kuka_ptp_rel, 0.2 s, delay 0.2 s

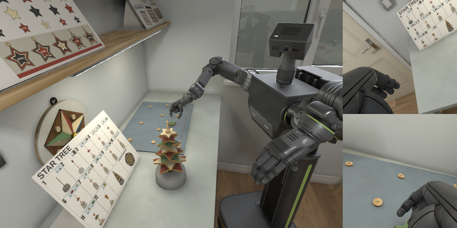R joints 110 76 -121 132 -137 65 -64, 485 -285 98, 26 31 -91, 77 -64 0, 24, tips 12 14 104, 13 65 105, 5 37 62, -8 34 56, -18 33 50. L joints 43 119 -16 112 115 -72 12, 363 437 346, 0 0 -100, -100 0 0, 81, tips 13 10 103, 18 -89 104, 3 -90 105, -11 -90 102, -24 -88 86. Torso joints 694. Base. Camera 635 746 704, -11 -86 -49, -99 15 -5

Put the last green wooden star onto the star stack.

R: PTP_REL {A1 -0.52, A2 0.98, A3 -0.02, A4 -0.37, A5 -0.39, A6 -0.92, A7 -0.81}
R: GRIP(24.6)
L: PTP_REL {A1 -0.13, A2 -0.04, A3 0.08, A4 -0.04, A5 -0.03, A6 0.02, A7 0.01}
